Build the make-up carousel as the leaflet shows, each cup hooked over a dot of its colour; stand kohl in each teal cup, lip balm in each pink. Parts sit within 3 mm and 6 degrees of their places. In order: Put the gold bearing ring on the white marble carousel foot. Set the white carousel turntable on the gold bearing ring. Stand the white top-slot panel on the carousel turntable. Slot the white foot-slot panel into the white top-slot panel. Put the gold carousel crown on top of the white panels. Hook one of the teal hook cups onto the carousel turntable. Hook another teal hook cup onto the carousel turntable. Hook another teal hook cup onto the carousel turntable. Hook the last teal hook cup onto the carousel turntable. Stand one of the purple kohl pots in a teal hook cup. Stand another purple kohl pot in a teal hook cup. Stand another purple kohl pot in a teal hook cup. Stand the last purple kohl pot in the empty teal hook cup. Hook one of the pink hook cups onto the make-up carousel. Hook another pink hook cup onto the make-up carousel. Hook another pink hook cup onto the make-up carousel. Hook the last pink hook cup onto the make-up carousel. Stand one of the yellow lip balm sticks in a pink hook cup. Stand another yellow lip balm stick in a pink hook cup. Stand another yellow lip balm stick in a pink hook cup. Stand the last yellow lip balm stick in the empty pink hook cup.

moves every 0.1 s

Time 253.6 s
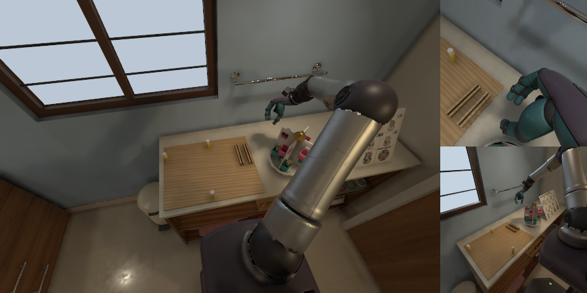C553 R561649404479594474462516591032t515523625i523571626m506570626r490540566l479539560e573558317 E489552

R418513503503540489500
R420521503503540495500
R422527504503538500500
R425534505504536505500
R428539506505533509500
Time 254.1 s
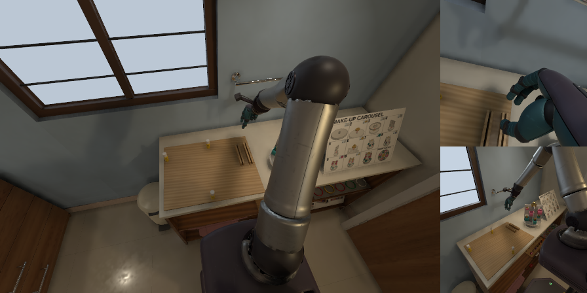C553 R532657406474596488509515598032t515523625i523571626m506570626r490540566l479539560e546547317 E489552

R430544506508531511500
R432547505510529513500
R433548503511526512500
R434546501512523511500
R439541499511519508500
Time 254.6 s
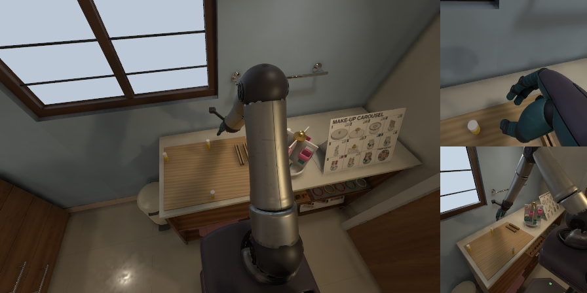C553 R504675409459590513545508589032t515523625i523571626m506570626r490540566l479539560e525556327 E489552

R446535498510514505500
R457526497508509502500
R467519497506505500500
R480510497
hold
